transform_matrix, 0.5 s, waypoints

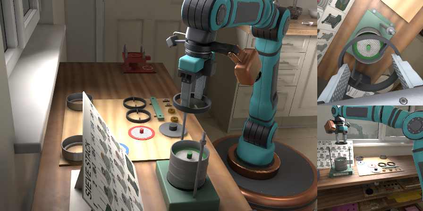R 701 415 288, 0 -1 -100, -80 -61 1, 71. Camera 1098 1100 647, -37 -82 -44, -93 37 7
matrix: 0.606 -0.796 -0.001 0.701 -0.796 -0.606 -0.009 0.415 0.006 0.006 -1.000 0.288; gripper: 0.071

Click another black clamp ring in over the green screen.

matrix: 0.599 -0.801 -0.003 0.698 -0.801 -0.599 0.000 0.433 -0.002 0.003 -1.000 0.174; gripper: 0.082
